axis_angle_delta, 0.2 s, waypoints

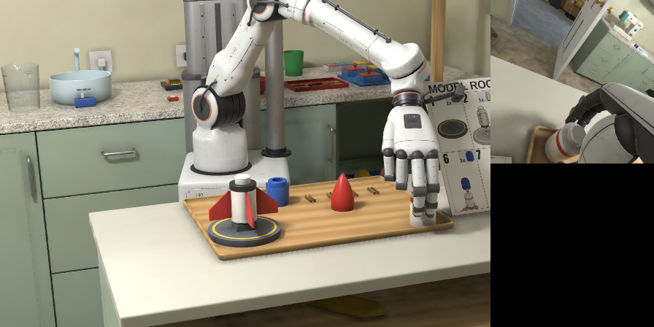R 626 439 56, 0 1 -100, 100 -9 0, 64, tips 21 24 177, 34 109 178, 9 109 178, -14 57 94, -31 56 84. Base. Camera 2207 110 602, -96 -2 -28, -1 100 -3

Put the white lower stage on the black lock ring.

position: 0.0 0.0 0.0; gripper: 5.8; thumb: 0.0 0.4 0.0; index: 0.0 -0.4 0.0; middle: 0.0 -0.4 0.0; ring: 0.0 0.0 -0.1; little: 0.0 0.0 0.0
base: 0.0 0.0 0.0
